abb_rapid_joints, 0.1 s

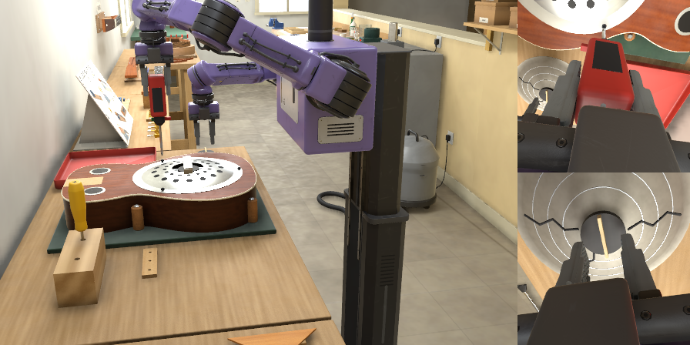R joints 132 110 41 137 -67 -116 -19, 323 -370 66, 0 1 -100, 100 0 0, 36. L joints 120 -4 81 68 85 112 -57, 459 -111 282, 0 0 -100, 100 0 0, 46. Torso joints 785. Base. Camera 439 1377 552, -15 -93 -32, -99 17 -2
T_ROB_R: MoveAbsJ [132.4,110.3,41.3,137.1,-66.5,-115.6,-19.2], vmax, fine, tool0;
T_ROB_R: g_MoveTo 35.8;
T_ROB_L: MoveAbsJ [119.7,-4.4,81.1,67.8,84.7,111.8,-56.5], vmax, fine, tool0;
T_ROB_L: g_MoveTo 46.3;
Set_torso [784.7];
Set_base [0.0,0.0,0.0];

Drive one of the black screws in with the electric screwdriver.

T_ROB_R: MoveAbsJ [132.4,110.5,41.3,137.2,-66.5,-115.7,-19.2], vmax, fine, tool0;
T_ROB_L: MoveAbsJ [119.4,-4.1,81.1,68.4,84.6,111.5,-56.0], vmax, fine, tool0;
T_ROB_L: g_MoveTo 36.2;
